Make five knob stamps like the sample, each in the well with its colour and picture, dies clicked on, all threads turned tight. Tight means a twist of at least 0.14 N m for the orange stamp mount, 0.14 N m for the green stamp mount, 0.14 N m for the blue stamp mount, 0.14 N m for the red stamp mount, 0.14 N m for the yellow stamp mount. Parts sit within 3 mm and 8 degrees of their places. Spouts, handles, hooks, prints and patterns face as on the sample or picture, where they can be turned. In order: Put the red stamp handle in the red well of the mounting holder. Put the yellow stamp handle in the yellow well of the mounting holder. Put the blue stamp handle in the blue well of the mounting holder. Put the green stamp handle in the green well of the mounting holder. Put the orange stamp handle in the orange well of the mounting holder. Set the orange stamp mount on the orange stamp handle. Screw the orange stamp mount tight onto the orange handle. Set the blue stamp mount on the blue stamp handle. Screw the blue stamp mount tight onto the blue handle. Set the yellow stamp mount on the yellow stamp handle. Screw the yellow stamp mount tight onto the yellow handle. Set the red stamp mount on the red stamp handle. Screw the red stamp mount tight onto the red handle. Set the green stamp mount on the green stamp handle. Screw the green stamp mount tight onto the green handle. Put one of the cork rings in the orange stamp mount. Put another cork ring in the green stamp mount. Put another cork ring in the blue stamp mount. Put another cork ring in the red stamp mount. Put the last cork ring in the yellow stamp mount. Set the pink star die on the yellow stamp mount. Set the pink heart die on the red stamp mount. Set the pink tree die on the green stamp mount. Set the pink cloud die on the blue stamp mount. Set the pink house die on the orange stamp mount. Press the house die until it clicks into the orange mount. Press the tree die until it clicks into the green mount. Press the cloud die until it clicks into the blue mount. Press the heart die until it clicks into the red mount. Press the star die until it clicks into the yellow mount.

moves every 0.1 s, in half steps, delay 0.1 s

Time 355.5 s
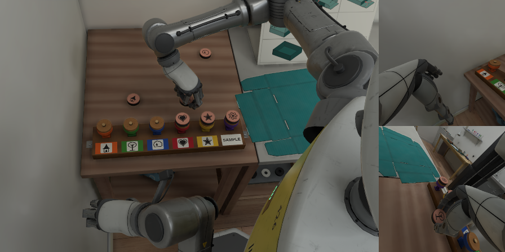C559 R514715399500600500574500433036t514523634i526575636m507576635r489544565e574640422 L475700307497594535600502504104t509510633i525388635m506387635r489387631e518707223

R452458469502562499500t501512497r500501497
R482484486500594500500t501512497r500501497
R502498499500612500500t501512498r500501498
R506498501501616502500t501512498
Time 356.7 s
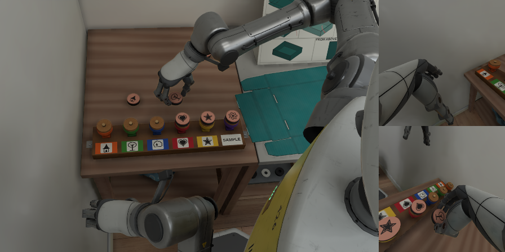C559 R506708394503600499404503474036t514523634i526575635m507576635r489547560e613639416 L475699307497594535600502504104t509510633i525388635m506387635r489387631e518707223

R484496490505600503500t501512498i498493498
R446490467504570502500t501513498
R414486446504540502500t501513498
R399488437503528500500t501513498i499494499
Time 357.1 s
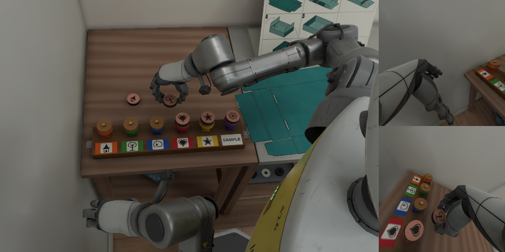C559 R497706388502600499403502526036t514523634i525575635m507576635r489547560e605666406 L475700307497594535600502504104t509510633i525388635m506387635r489387631e518707223

R405494438503526500500t501513497
R413496441501526502500t501513497
R429500449500524500500t501513497
R447504463502524499500t501512498
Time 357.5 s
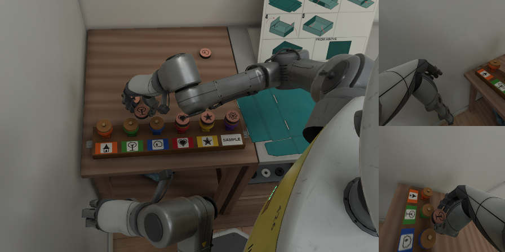C559 R480706378501600499409502541036t514523634i525576635m507576635r489547560e585677399 L475700307497594535600502504104t509510633i525388635m506387635r489387631e518707223

R466506476503520500500t501512498
R484504487501512502500t501512498
Rt501513498
Rt501513498
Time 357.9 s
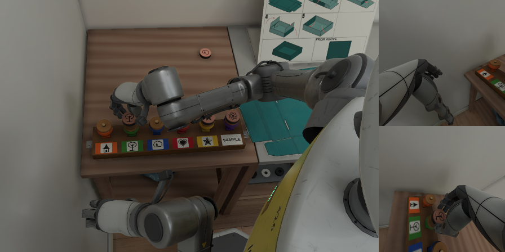C559 R474707374502600499415502552036t514523634i525575635m507576635r489547560e573683393 L475700307497594535600502504104t509510633i525388635m506387635r489387631e518707223

Rt501513498
Rt501513498
Rt501513497
R501498502t500513497
Rt500513497
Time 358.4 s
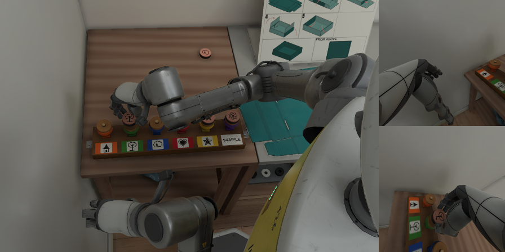C559 R474707374501600499414502552036t514523634i525575635m507576635r489547560e574683393 L475700307497594535600502504104t509510633i525388635m506387635r489387631e518707223

Rt500512498
Rt500512498
Rt500512498
R500500497t500513497
R502508499500496500500t500513497
R502518499500494500500t500513497
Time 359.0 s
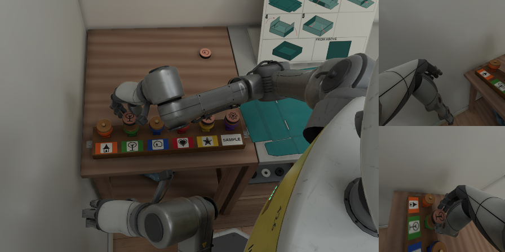C559 R474707375501600499414502552036t514523634i525575635m507576635r489547560e574683393 L475700307497594535600502504104t509510633i525388635m506387635r489387631e518707223

R501522502t500512498
R500520500500498500500t500512498
R500516497t500512498
R500516497t500513498
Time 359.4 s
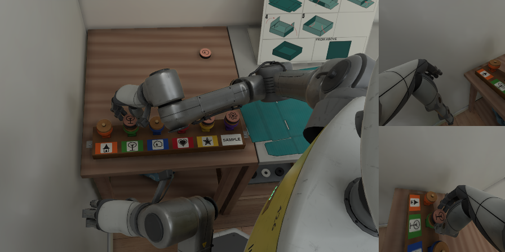C559 R474711375502600499413502549036t514523634i525575635m507576635r489547560e576684393 L475700307497594535600502504104t509510633i525388635m506387635r489387631e518707223

Rt500513498
R500502497t500513498
Rt500513497
Rt500513497
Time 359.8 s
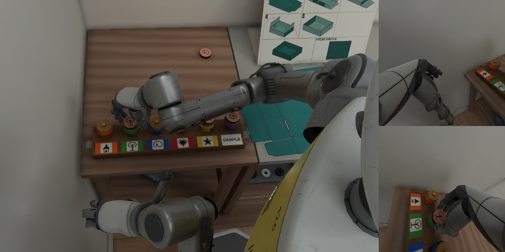C559 R474713375502600499413502549036t514523634i525575635m507576635r489547560e576684392 L475700307497594535600502504104t509510633i525388635m506387635r489387631e518707223

Rt500510498i499495499m500496499
Rt500504500i500498500m500498500
Rt500500501i500501500m500501500
Rt500499500
Ri500501500m500501500
R502498499t500499500i500501500m500501500
Rt500498500i500503500m500503500
Rt499494500i500507500m500508500r500499503
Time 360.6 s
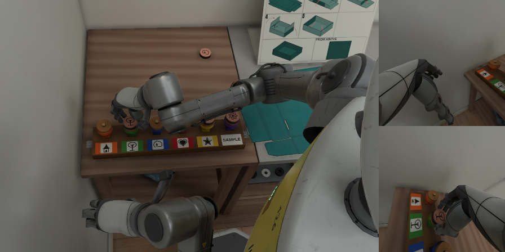C559 R474714375502600499413502549042t514520634i526578636m507578636r489547560e576684392 L475700307497594535600502504104t509510633i525388635m506387635r489387631e518707223

Rt499492500i500510500m500510500r500499505
Rt498490500i500511500m500511500r500499506
Ri500509500m500508500r500499506
Rt499497500r500499505
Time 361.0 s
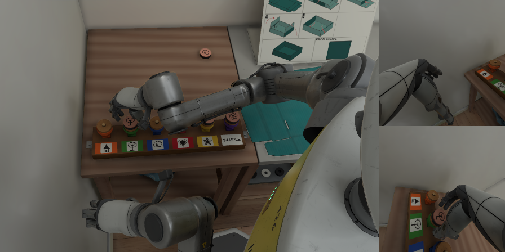C559 R474714375502600499413502549062t512511634i526589636m507590636r489546566e576684392 L475700307497594535600502504104t509510633i525388635m506387635r489387631e518707223

Rr500498504
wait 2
Rr500500501
hold
R500496497
hold
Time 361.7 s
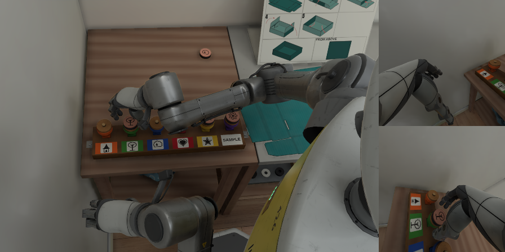C559 R474714375502600499413502549067t512510634i526592636m507593636r489544571e576684392 L475700307497594535600502504104t509510633i525388635m506387635r489387631e518707223

R500494497
R502492499
R502484499
R503476500
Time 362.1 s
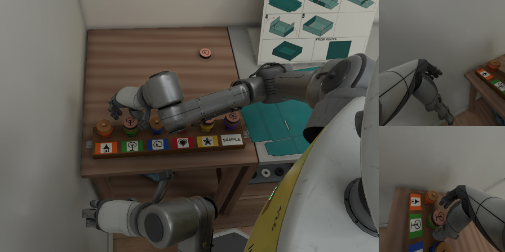C559 R474713375502600499413502549067t512510634i526592636m507593636r489544571e576684392 L475700307497594535600502504104t509510633i525388635m506387635r489387631e518707223

R514478517500502500500
R528486539500506500500e530482522
R544498562500508500500e554478526
R555508579501510502500e572474527
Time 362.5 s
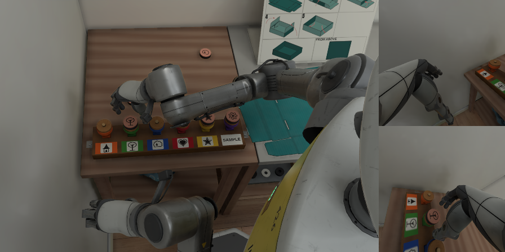C559 R478709380501600499414502551067t512510634i526592636m507593636r489544571e582681396 L475700307497594535600502504104t509510633i525388635m506387635r489387631e518707223

R559512588501510502500
R559514588500510500500
R559516588502508499500
R559518588503508500500
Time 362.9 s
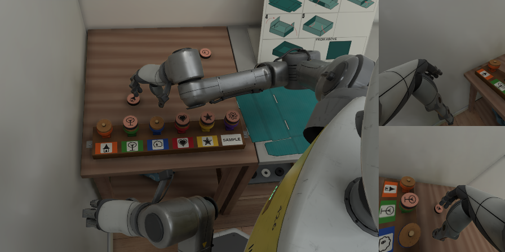C559 R490712399501600499418502557067t512510634i526593636m507593636r489544571e598675400 L475700307497594535600502504104t509510633i525388635m506387635r489387631e518707223

R559518588501508502500
R561516587501510502500
R561516587502510499500e556462509
R558516587502510499500e550462509
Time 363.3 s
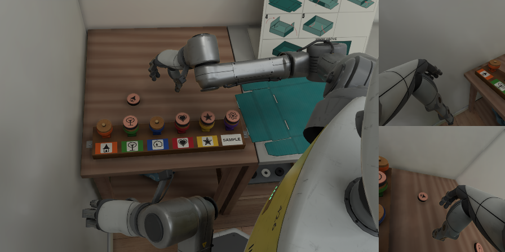C559 R502716417501600499421501562067t512510634i526593636m507593636r489544571e612667402 L475700307497594535600502504104t509510633i525388635m506387635r489387631e518707223

R558516587501510502500e546464507
R559516588501508502500e541470503
R559516588503508500500e535472503
R559516588503510500500
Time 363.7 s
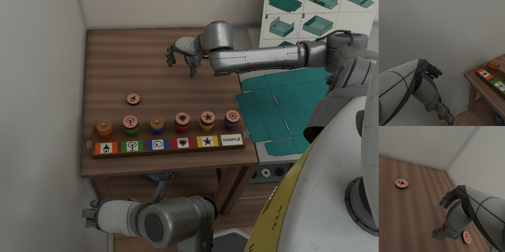C559 R514720436501600499425501566067t512510634i526593636m507593636r489544571e621660403 L475700307497594535600502504104t509510633i525388635m506387635r489387631e518707223

R560516585501510502500
R558516587500510500500
R556518581502508499500
R550518573503508500500
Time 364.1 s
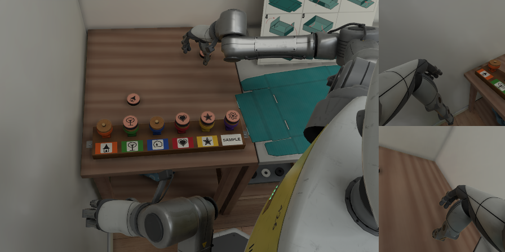C559 R526724455500600499430501571067t512510634i526593636m507593636r489544571e625655404 L475700307497594535600502504104t509510633i525388635m506387635r489387631e518707223

R539520556503510500500
R527518537501510502500
R514512517
R505502503502502499500
